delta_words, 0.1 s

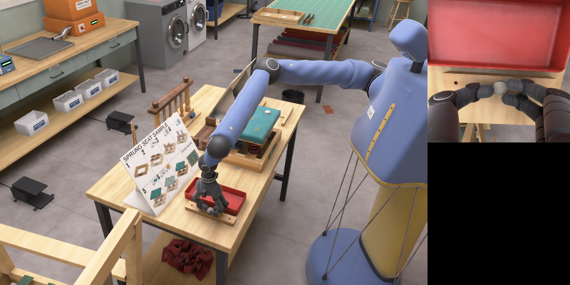R -21 1102 1030, 1 100 0, 90 -1 -43, 16, tips 0 -20 158, 15 21 159, -15 16 160. Base. Camera 1992, 0 58 81, 100 0 0

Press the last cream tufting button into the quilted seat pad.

R right 1 up 21 away 3 tipleft 1 close 15t500505497i500495498m500495498 B500500500
